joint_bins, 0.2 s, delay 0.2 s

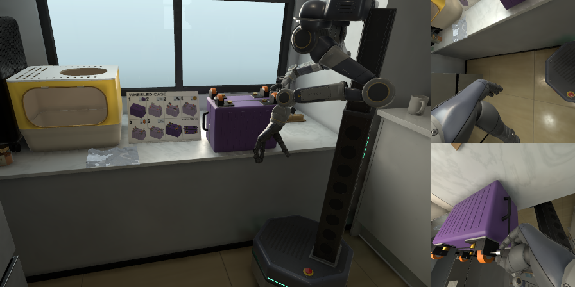R joints 91 59 -101 64 125 -90 88, 382 -333 969, 36 93 12, -29 23 -93, 4, tips 15 34 125, 16 61 126, 7 44 68, -10 41 60, -21 40 55. L joints -13 -57 17 129 0 -63 -1, 127 305 869, -44 26 -86, -90 -4 44, 96, tips 15 12 123, 21 -106 124, 4 -106 125, -13 -107 122, -28 -104 102. Torso joints 692. Base. Camera -195 1326 1392, 45 -79 -41, -86 -51 3

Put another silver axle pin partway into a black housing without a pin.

128 128 128 128 128 128 128 30 128 125 128 128 131 128 128 128 128 128 128 128 128 128 128 128 128 128 128 128 128 128 255 128 128 128 128 128 128 128 128 128 128 128 128 128 128 128 128 128 128 128
